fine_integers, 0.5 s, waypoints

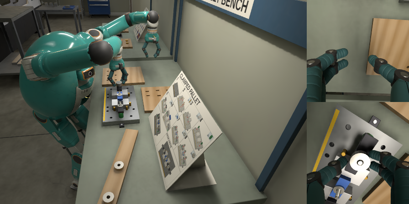R 303 67 93, 0 1 -100, 52 85 1, 39, tips 0 -28 146, 12 28 147, -12 28 147. L 418 345 176, -1 0 -100, -90 -44 1, 36, tips 0 28 146, 12 -26 146, -12 -26 147. Base. Camera 769 -869 663, -21 80 -56, 96 28 3
30298,6689,9292,-8536,-30215,-92,3902,0,-2828,14589,1151,2764,14657,-1152,2802,14718,41789,34507,17563,26649,-16530,-137,3608,0,2755,14606,1151,-2567,14632,-1151,-2558,14694,0,0,0

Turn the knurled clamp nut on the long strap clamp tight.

30682,6685,9299,8545,-30213,-65,3877,0,-2836,14584,1152,2724,14647,-1152,2771,14714,41813,34489,17592,26647,-16532,-133,3676,0,2766,14603,1152,-2578,14626,-1152,-2567,14693,-2,-10,-2
